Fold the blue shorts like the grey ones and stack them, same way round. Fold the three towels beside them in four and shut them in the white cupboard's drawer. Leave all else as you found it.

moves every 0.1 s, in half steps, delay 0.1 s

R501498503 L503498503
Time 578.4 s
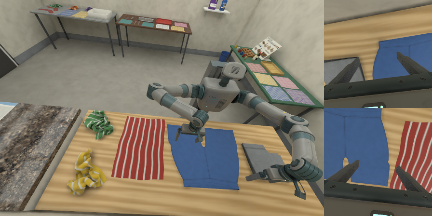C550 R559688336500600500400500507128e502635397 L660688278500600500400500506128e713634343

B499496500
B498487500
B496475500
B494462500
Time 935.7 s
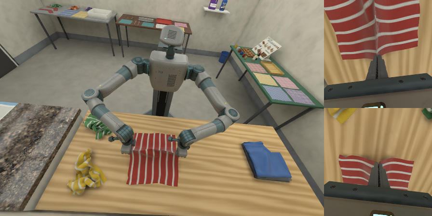C550 R465714325500600501507499600002e404646385 L547714322500600500507500600003e622646362

R501408504 L499408496
R499408502 L500408494
R501408503 L500408494
R501410503 L500410494
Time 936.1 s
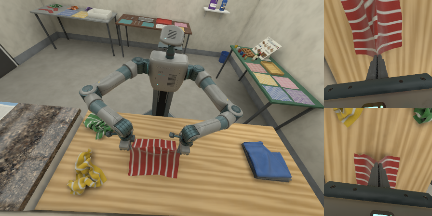C550 R465698325500600501507499600002e404639384 L547697321500600500507500600003e621638362

R501410503 L500410494
R501416503 L500416494
R501422503 L500424494
R501438503 L499438496
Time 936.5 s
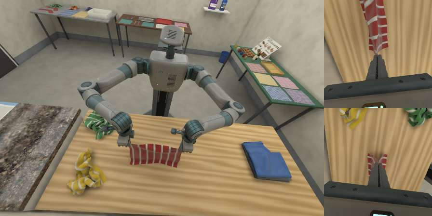C550 R465685325500600501507499600002e405632384 L547685319500600500507500600003e620631361

R501454503 L499452497
R501472503
L502484501
L502494501
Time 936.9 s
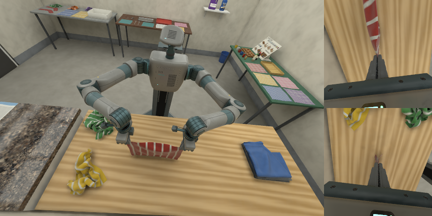C550 R465677325500600501507499600002e406627384 L547677318500600500507500600003e618626361

Le494496498
hold
hold
hold
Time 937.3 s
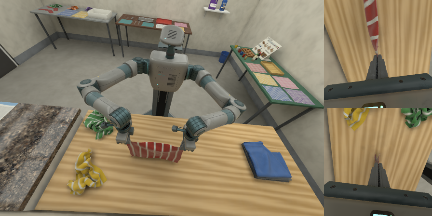C550 R465677325500600501507499600002e406627384 L547676318500600500507500600003e618626361

hold
hold
hold
hold
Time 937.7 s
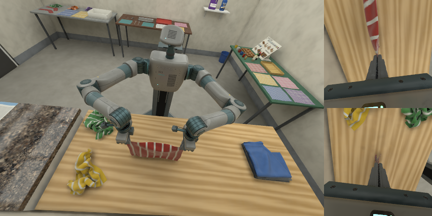C550 R465677325500600501507499600002e406627384 L547676318500600500507500600003e618625361

hold
hold
hold
hold
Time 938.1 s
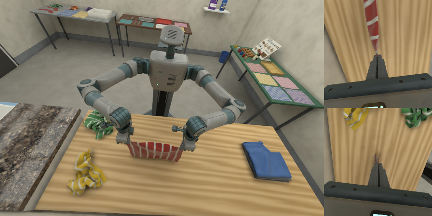C550 R465677325500600501507499600002e406627384 L547676318500600500507500600003e618625361

hold
hold
hold
hold
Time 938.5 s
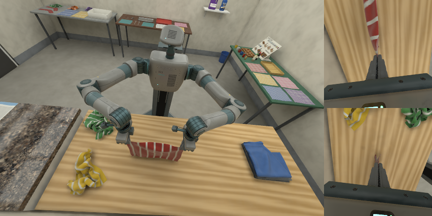C550 R465677325500600501507499600002e406627384 L547676318500600500507500600003e618625361

hold
R500496500497500501500 L502498501
R499496489 L501498492498500499500
R497496476496500501500 L501498477
R495496458494500500500 L500498460494500500500
R493496443491500501500 L500496443491502501500
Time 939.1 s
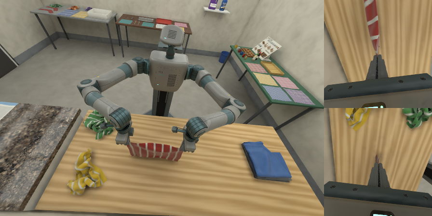C550 R465677323500600500507500600002e407627383 L547676317501600500507500600003e617625361

R493494432489500501500 L498496434489502501500
R492494428489500501500 L498496430489502501500
R494494429489502501500 L498496430489500501500
R492496428489502501500 L498498430489500501500
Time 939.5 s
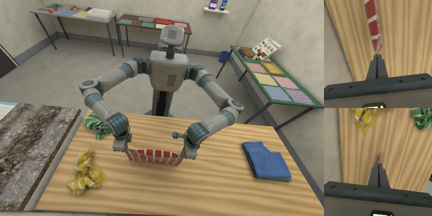C550 R463676314500600496507504600002e410626381 L547676307500600496508504600003e614625360

R493498430487502502500 L498498430487500500500e461496491
R493500430487500502500 L498500430487500502500e463496492
R496506436485500501500 L496506436485500501500
R495510444485500501500 L497512444485500501500
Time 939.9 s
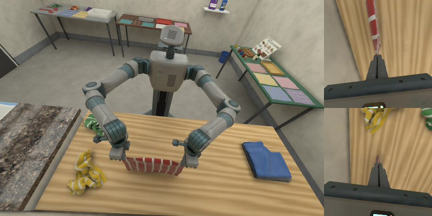C550 R462676301499599490508510599002e416626378 L546676294500599490508510599002e608625359

R498514455487500502500 L498514455487500500500
R498514468489500501500 L498514468489500501500
R500510481 L500508481
R499504491496500501500 L501504492
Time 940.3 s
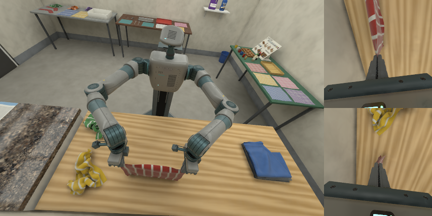C550 R461679293499599483508517598002e418627376 L545679287499599484508516598002e605625358

hold
hold
hold
hold
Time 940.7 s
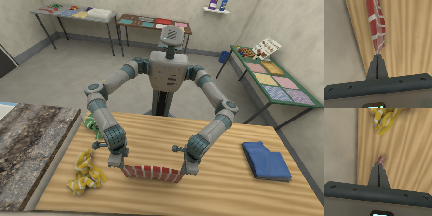C550 R461679292498598482508518598002e419628376 L545679286499598483508517598002e605626358

hold
hold
hold
hold
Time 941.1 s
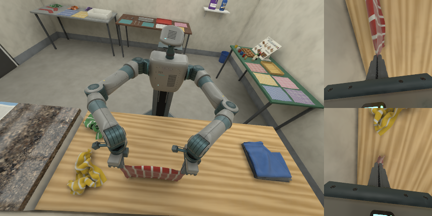C550 R461679292498598482508518598002e419628376 L545679286499598483508517598002e605626358

hold
hold
hold
hold
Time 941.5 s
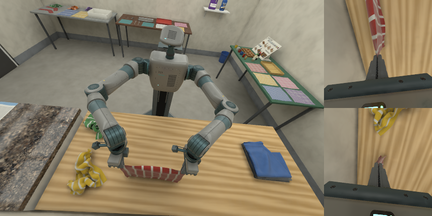C550 R461679292498598482508518598002e419628376 L545679286499598483508517598002e605626358

hold
hold
hold
hold
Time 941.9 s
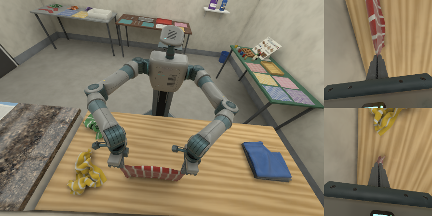C550 R461679292498598482508518598002e419628376 L545679286499598483508517598002e605626358

hold
hold
hold
hold
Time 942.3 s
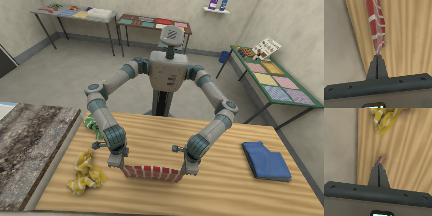C550 R461679292498598482508518598002e419628376 L545679286499598483508517598002e605626358

hold
hold
hold
hold
